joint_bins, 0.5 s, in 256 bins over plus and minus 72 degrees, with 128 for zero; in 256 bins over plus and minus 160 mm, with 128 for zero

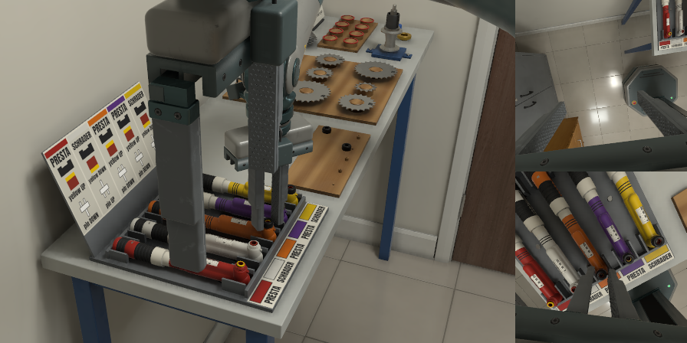R joints 98 7 -106 105 -86 73 -44, 495 68 909, 0 0 -100, -64 -77 0, 25. L joints 15 121 9 112 128 -99 23, 360 500 1252, 0 0 -100, 0 -100 0, 128. Torso joints 695. Base. Camera 179 886 1542, 32 -79 -53, -92 -38 1

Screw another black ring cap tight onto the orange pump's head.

126 129 130 128 127 131 25 49 128 128 128 128 128 128 128 255 128 128 128 128
